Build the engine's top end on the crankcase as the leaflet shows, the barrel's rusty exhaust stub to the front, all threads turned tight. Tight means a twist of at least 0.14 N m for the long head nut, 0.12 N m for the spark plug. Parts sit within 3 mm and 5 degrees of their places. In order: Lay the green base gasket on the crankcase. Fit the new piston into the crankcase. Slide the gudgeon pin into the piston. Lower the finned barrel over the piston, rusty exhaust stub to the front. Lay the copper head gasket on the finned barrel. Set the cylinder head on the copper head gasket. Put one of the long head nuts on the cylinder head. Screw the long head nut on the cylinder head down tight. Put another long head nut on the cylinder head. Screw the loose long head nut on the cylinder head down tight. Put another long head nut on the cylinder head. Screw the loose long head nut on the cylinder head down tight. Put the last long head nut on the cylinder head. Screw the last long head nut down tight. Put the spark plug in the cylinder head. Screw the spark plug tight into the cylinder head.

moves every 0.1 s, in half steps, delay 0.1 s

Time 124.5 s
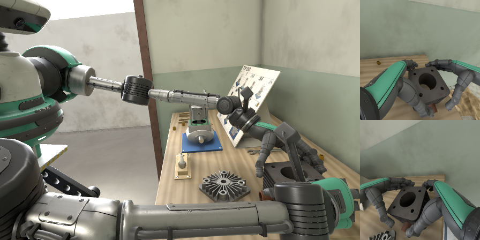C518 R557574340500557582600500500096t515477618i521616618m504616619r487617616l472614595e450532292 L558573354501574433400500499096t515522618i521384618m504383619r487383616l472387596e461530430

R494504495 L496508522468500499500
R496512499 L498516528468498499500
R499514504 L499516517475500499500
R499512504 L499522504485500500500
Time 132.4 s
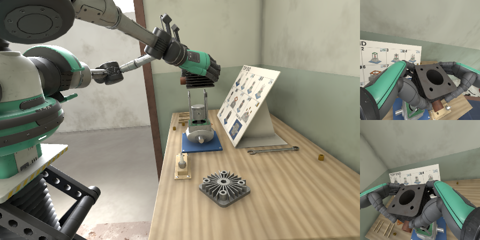C518 R515519434506556583600501493096t513493624i519606622m502604625r486602622l472601604e455480318 L517520453494559420400498506096t514511623i519398625m504401626r487405622l472403606e416517504

R487486519e499496517 L492490509
Re497492509
hold
hold
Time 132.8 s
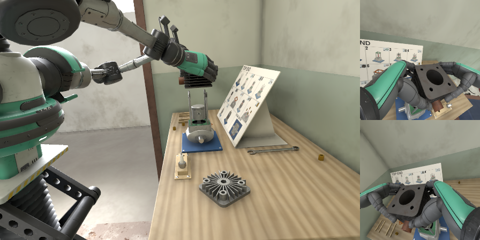C518 R514519437506556583600500492096t513493624i519606622m502604625r486602622l472601604e456481321 L516520455494559420400498506096t514511623i519398625m504401626r487405622l472403606e414516504

L496488493
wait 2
Lt503471503i503517504
R492486502502500499500 L496490493
R489492499504500499500 L493494490503500497500
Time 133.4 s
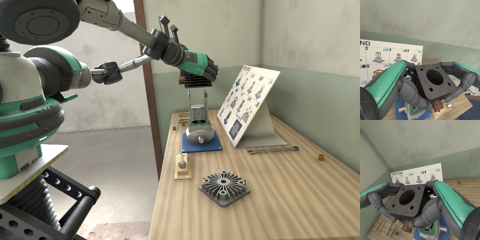C518 R514519437506556583600500492096t513493624i519606622m502604625r486602622l472601604e456481321 L516520455494559420400498506096t514511623i519396625m504402626r487405622l472403606e414516504

R486498496506500498500 L488500487505500494500r501500501
R486502494508498498500 L485504486507500494500
R486502496507498496500 L485504486507500494500t503470503r500502500
R489496497 Lm499514500r500504500
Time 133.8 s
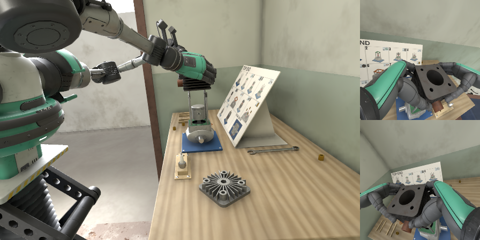C518 R513522436507553585600499493096t513493624i519605623m502604625r486602622l472601604e457484319 L515522454495562421400500506096t514512623i519397625m503402626r487405623l472403606e412516505

R492490500
hold
hold
hold
R495488504500500500500e504508507 L498496494
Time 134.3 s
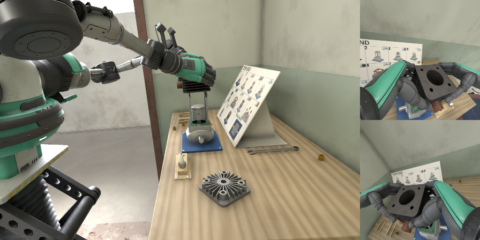C518 R512523436507552585600498493096t514493624i519605623m502604625r486602622l472601604e457486317 L514523454495562422400500506096t514512623i519397625m503402626r487406622l472403606e411516505

R497494505e505514503 L499502496
R497498505e507518502 L499506496r500502500
R497498503e504518501 L498506494499500496500
R494498502t506530502i502484503r501494501 L496504493
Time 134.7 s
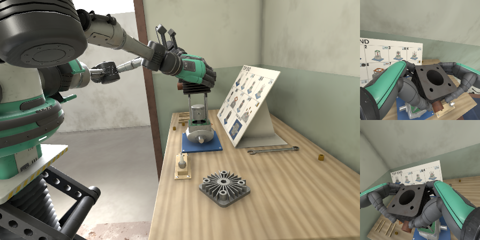C518 R513525436507553585600498492096t514493624i519605623m502604625r486602622l472601604e459490317 L515525454495562422400500506096t514512623i519397625m503402626r487406622l472403606e411516505

R494502502 L496508493501500498500t502471503r500501500
R494504502 L498508492
R492498502 L496504493
hold
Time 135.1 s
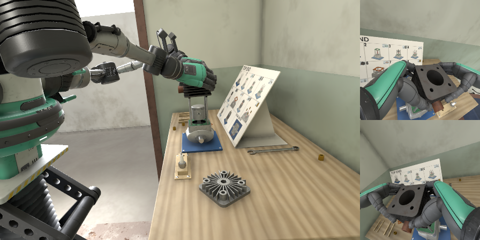C518 R513527436507553585600498492096t513493624i519605622m502604625r486602622l472601604e459492317 L515528454496562421400501506096t514512623i520397625m503402626r487406622l472403606e411516505

R492486502
hold
hold
R496498501 L498504494
R498512499 L499518496
